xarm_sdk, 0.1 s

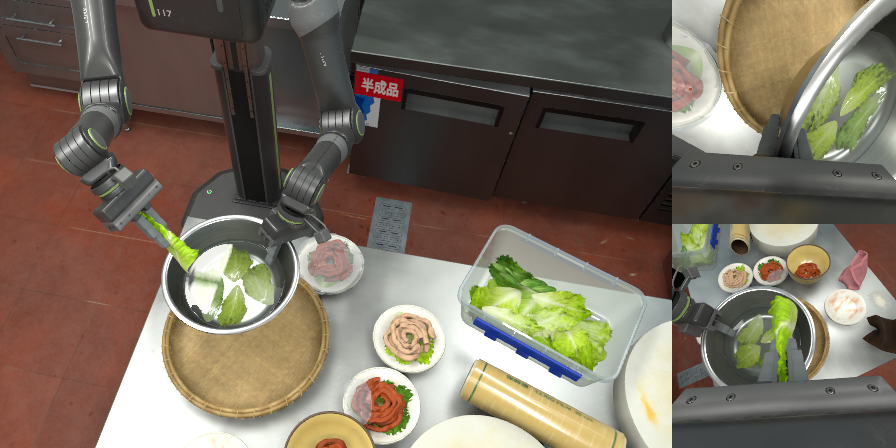R 669 107 1175, 23 62 -76, 94 -35 0, 7. L 550 266 962, 33 -27 -91, 70 -58 43, 12. Camera 1206 508 2127, -55 -9 -83, -19 98 2
right.set_servo_cartesian([669.0, 107.1, 1175.5, -179.9, -41.0, 69.6])
right.set_gripper_position(53)
left.set_servo_cartesian([549.6, 266.5, 962.3, 154.8, 0.0, 50.2])
left.set_gripper_position(90)

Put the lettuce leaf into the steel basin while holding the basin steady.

right.set_servo_cartesian([667.3, 103.3, 1155.4, -180.0, -41.0, 69.7])
right.set_gripper_position(64)
left.set_servo_cartesian([557.5, 230.8, 966.9, 151.3, 0.1, 49.9])
left.set_gripper_position(0)
